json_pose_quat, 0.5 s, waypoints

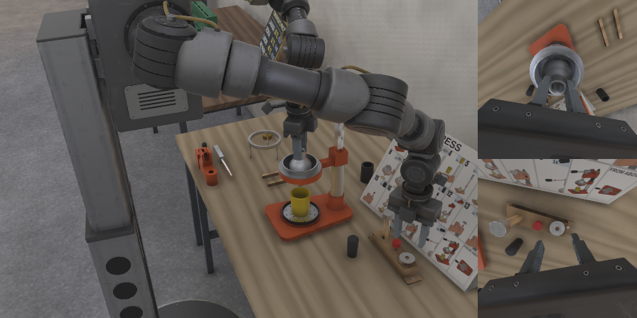R 588 -261 119, 0 0 -100, 57 -82 0, 52. L 403 16 235, 2 0 -100, 64 77 1, 28. Base. Camera 24 -1080 973, 16 82 -54, 97 -23 -6
{"right": {"position": [0.588, -0.261, 0.119], "rotation": [0.002, 0.954, 0.300, 0.001], "gripper": 0.052}, "left": {"position": [0.403, 0.016, 0.235], "rotation": [0.012, 0.339, 0.941, 0.003], "gripper": 0.028}, "base": [0.000, 0.000, 0.000]}

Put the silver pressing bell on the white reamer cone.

{"right": {"position": [0.589, -0.261, 0.119]}, "left": {"position": [0.404, 0.016, 0.234], "rotation": [0.011, 0.339, 0.941, 0.003], "gripper": 0.046}}
